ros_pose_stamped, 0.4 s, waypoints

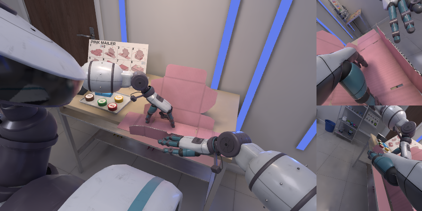R 542 -174 819, 5 18 -98, 28 94 18, 29, tips 73 128 91, 37 178 119, -2 176 138. L 728 0 819, 2 -1 -100, -19 98 -2, 82, tips 24 14 151, 22 -122 155, 8 -55 93. Base. Camera 43 -249 1445, 76 30 -58, 39 -92 4
right_pose: {position: {x: 0.5424, y: -0.1743, z: 0.8189}, orientation: {x: 0.141, y: 0.986, z: 0.091, w: 0.013}}
right_gripper: {position: 0.0290}
right_thumb: {thumb_x: 0.0727, thumb_y: 0.1279, thumb_z: 0.0914}
right_index: {index_x: 0.0374, index_y: 0.1781, index_z: 0.1190}
right_middle: {middle_x: -0.0016, middle_y: 0.1764, middle_z: 0.1379}
left_pose: {position: {x: 0.7282, y: 0.0001, z: 0.8189}, orientation: {x: -0.096, y: 0.995, z: -0.008, w: 0.009}}
left_gripper: {position: 0.0820}
left_thumb: {thumb_x: 0.0237, thumb_y: 0.0141, thumb_z: 0.1510}
left_index: {index_x: 0.0224, index_y: -0.1221, index_z: 0.1551}
left_middle: {middle_x: 0.0084, middle_y: -0.0545, middle_z: 0.0926}
base: {forward: 0.0000, left: 0.0000, turn_left: 0.000}

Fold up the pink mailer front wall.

right_pose: {position: {x: 0.5388, y: -0.1748, z: 0.8144}, orientation: {x: 0.142, y: 0.985, z: 0.094, w: 0.010}}
right_gripper: {position: 0.0347}
right_thumb: {thumb_x: 0.0726, thumb_y: 0.1279, thumb_z: 0.0913}
right_index: {index_x: 0.0376, index_y: 0.1798, index_z: 0.1175}
right_middle: {middle_x: 0.0061, middle_y: 0.1911, middle_z: 0.1243}
left_pose: {position: {x: 0.7281, y: 0.0024, z: 0.8068}, orientation: {x: -0.101, y: 0.995, z: -0.003, w: 0.007}}
left_gripper: {position: 0.0665}
left_thumb: {thumb_x: 0.0265, thumb_y: 0.0081, thumb_z: 0.1527}
left_index: {index_x: 0.0221, index_y: -0.1129, index_z: 0.1561}
left_middle: {middle_x: 0.0084, middle_y: -0.0545, middle_z: 0.0925}
base: {forward: 0.0000, left: 0.0001, turn_left: 0.000}
